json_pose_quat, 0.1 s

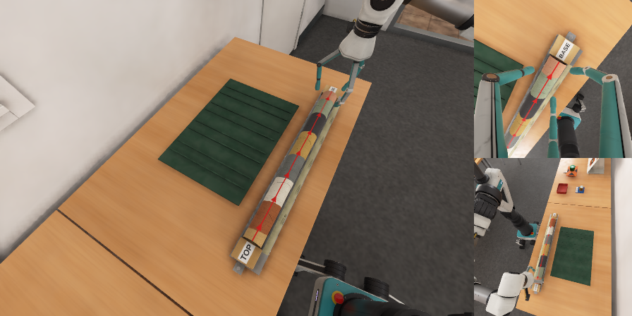R 370 -578 74, 1 -1 -100, -99 13 -1, 85, tips 0 -52 200, 41 24 200, -41 24 199. Base. Camera 445 49 584, 21 -46 -86, -92 -39 -1
{"arm": {"position": [0.370, -0.578, 0.074], "rotation": [0.002, -0.658, 0.753, -0.008], "gripper": 0.085, "thumb": [0.000, -0.052, 0.200], "index": [0.041, 0.024, 0.200], "middle": [-0.041, 0.024, 0.199]}, "base": [0.000, 0.000, 0.000]}

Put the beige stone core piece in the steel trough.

{"arm": {"position": [0.403, -0.578, 0.133], "rotation": [0.001, -0.658, 0.753, -0.007], "thumb": [0.000, -0.053, 0.200], "middle": [-0.040, 0.024, 0.199]}}
